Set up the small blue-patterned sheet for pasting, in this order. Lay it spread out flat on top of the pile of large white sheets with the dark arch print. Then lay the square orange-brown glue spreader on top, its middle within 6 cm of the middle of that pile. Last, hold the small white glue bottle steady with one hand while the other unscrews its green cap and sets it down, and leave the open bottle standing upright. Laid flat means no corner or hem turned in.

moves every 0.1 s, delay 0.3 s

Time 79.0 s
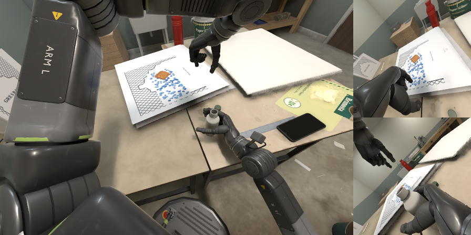C551 R516599325409511539539500592078t515500625i521594626m504593626r488594622l472595607e574622215 L517562359500600500569500427033t515487624i515420625m506457574r490460566l478460559e460503322

R535489484
R534483484501500500500
R532479485 L500499499
R528478487
R524479489
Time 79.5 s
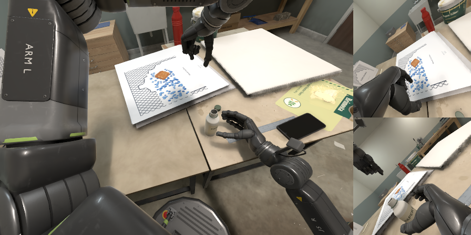C551 R533596317409512539540500592078t515500625i521594626m504593626r488594622l472595607e591614206 L513557361500600500562500422033t515487624i515420625m506457574r490460566l478460559e452501322

R519482491
R513486493
R508491496
hold
R500499499
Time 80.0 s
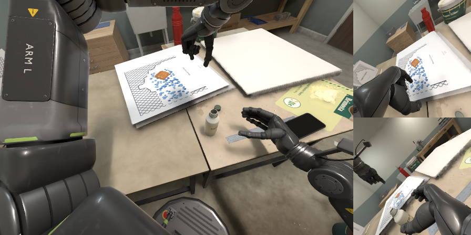C551 R546586311409511539540500592078t515500625i521594626m504593626r488594622l472595607e604603199 L513557361500600500562500422033t515487624i515420625m506457574r490460566l478460559e452501322

hold
hold
hold
hold
R499499500 L498498500
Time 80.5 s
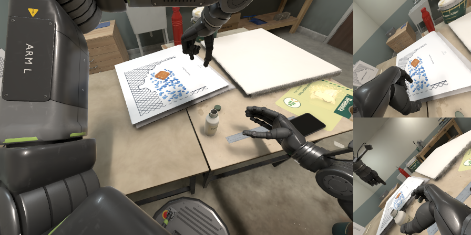C551 R548585311409511539539500592078t515500625i521594626m504593626r488594622l472595607e606601198 L513557361500600500562500422033t515487624i515420625m506457574r490460566l478460559e452501322

hold
hold
hold
R499499499
hold
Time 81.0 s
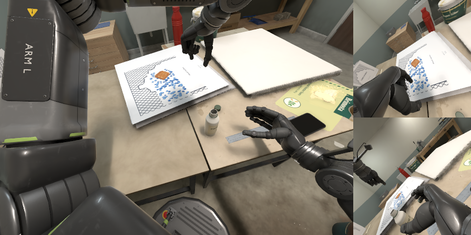C551 R548585311409511539539500592078t515500625i521594626m504593626r488594622l472595607e606601198 L512557361500600500562500422033t515487624i515420625m506457574r490460566l478460559e452501322

hold
hold
hold
hold
hold
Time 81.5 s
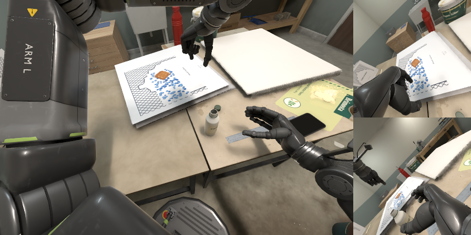C551 R548585311409511539539500592078t515500625i521594626m504593626r488594622l472595607e606601198 L512557361500600500562500422033t515487624i515420625m506457574r490460566l478460559e451501322

hold
hold
hold
hold
hold
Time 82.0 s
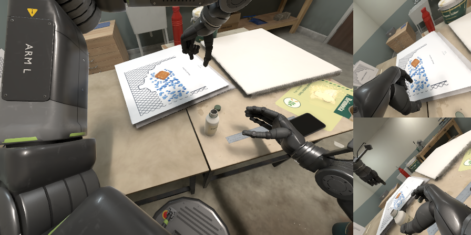C551 R548585311409511539539500592078t515500625i521594626m504593626r488594622l472595607e606601198 L512557361500600500562500422033t515487624i515420625m506457574r490460566l478460559e451501322

hold
hold
hold
hold
hold
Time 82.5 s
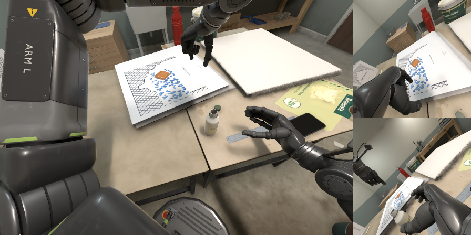C551 R548585311409511539539500592078t515500625i521594626m504593626r488594622l472595607e606601198 L512557361500600500562500422033t515487624i515420625m506457574r490460566l478460559e451501322

done
